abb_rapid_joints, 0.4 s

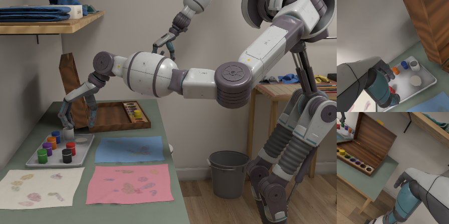R joints 11 124 -31 123 35 -9 81, 519 -528 209, -1 0 -100, 100 9 -1, 62, tips 21 2 153, 21 114 155, 8 55 93. L joints 72 35 -49 79 40 -65 28, 895 243 111, -1 1 -100, -100 7 1, 50, tips 21 -23 153, 30 -93 154, 6 -93 155. Torso joints 498. Base. Camera 712 1601 553, -10 -95 -29, -99 11 0
T_ROB_R: MoveAbsJ [10.9,124.3,-31.4,122.8,34.6,-8.6,80.9], vmax, fine, tool0;
T_ROB_R: g_MoveTo 61.9;
T_ROB_R: Set_thumb [21.0,2.0,153.4];
T_ROB_R: Set_index [21.3,113.8,154.7];
T_ROB_R: Set_middle [8.5,54.6,93.1];
T_ROB_L: MoveAbsJ [72.4,35.2,-49.3,78.9,39.8,-65.3,28.3], vmax, fine, tool0;
T_ROB_L: g_MoveTo 50.0;
T_ROB_L: Set_thumb [21.0,-22.8,153.1];
T_ROB_L: Set_index [29.8,-92.8,154.4];
T_ROB_L: Set_middle [6.3,-93.5,154.7];
Set_torso [497.5];
Set_base [0.0,0.0,0.0];

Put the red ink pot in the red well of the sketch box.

T_ROB_R: MoveAbsJ [10.8,124.2,-31.4,122.7,34.6,-8.5,80.8], vmax, fine, tool0;
T_ROB_R: Set_thumb [21.4,1.4,153.3];
T_ROB_R: Set_index [21.3,114.5,154.6];
T_ROB_R: Set_middle [8.5,54.7,93.2];
T_ROB_L: MoveAbsJ [73.2,34.3,-48.8,69.4,42.6,-59.1,20.9], vmax, fine, tool0;
T_ROB_L: g_MoveTo 49.7;
T_ROB_L: Set_thumb [21.1,-22.5,153.1];
T_ROB_L: Set_index [29.8,-92.9,154.4];
Set_base [-0.1,0.0,0.0];
